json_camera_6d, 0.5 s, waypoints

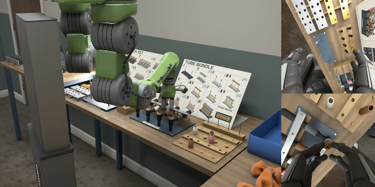R 129 95 1369, 0 94 35, -16 35 -92, 14, tips 18 -15 147, 18 15 146, -18 10 145, -18 -10 145. L -256 -159 1717, 0 93 36, 92 -14 37, 126, tips 18 74 147, 18 -74 147, -18 -74 147, -18 74 147. Base. Camera 1529, 0 -93 -35
{"right": {"position": [0.129, 0.095, 1.369], "rotation": [0.988, 0.052, -0.147, -0.156, 0.350, -0.924], "gripper": 0.014, "thumb": [0.018, -0.015, 0.147], "index": [0.018, 0.015, 0.146], "middle": [-0.018, 0.010, 0.145], "ring": [-0.018, -0.010, 0.145]}, "left": {"position": [-0.256, -0.159, 1.717], "rotation": [-0.395, -0.326, 0.859, 0.919, -0.142, 0.369], "gripper": 0.126, "thumb": [0.018, 0.074, 0.147], "index": [0.018, -0.074, 0.147], "middle": [-0.018, -0.074, 0.147], "ring": [-0.018, 0.074, 0.147]}, "base": [0.000, 0.000, 0.000]}

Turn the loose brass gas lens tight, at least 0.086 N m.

{"right": {"position": [0.143, 0.090, 1.382], "rotation": [0.196, 0.345, -0.918, -0.981, 0.071, -0.183], "gripper": 0.000, "thumb": [0.018, -0.010, 0.145], "index": [0.018, 0.011, 0.145], "middle": [-0.018, 0.010, 0.145], "ring": [-0.018, -0.011, 0.145]}, "left": {"position": [-0.256, -0.158, 1.716], "rotation": [-0.395, -0.326, 0.859, 0.919, -0.142, 0.369], "gripper": 0.126, "thumb": [0.018, 0.074, 0.147], "index": [0.018, -0.074, 0.147], "middle": [-0.018, -0.074, 0.147], "ring": [-0.018, 0.074, 0.147]}, "base": [0.000, 0.000, 0.000]}
